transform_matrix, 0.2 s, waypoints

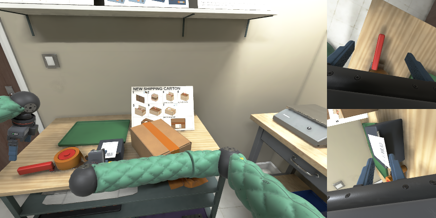R 646 273 98, 89 14 -43, -42 -7 -90, 32. L 635 610 152, -12 35 -93, 95 33 0, 110. Base. Camera 154 9 573, 90 1 -44, 2 -100 1
right matrix: 0.159 -0.421 0.893 0.646 -0.987 -0.071 0.142 0.273 0.004 -0.904 -0.427 0.098; gripper: 0.032
left matrix: -0.301 0.946 -0.123 0.635 0.878 0.325 0.352 0.610 0.373 -0.002 -0.928 0.152; gripper: 0.110
base: 0.000 0.000 0.000

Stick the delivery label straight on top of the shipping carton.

right matrix: 0.159 -0.420 0.893 0.666 -0.987 -0.072 0.142 0.275 0.005 -0.905 -0.426 0.086
left matrix: -0.301 0.946 -0.122 0.635 0.878 0.325 0.352 0.610 0.372 -0.002 -0.928 0.152
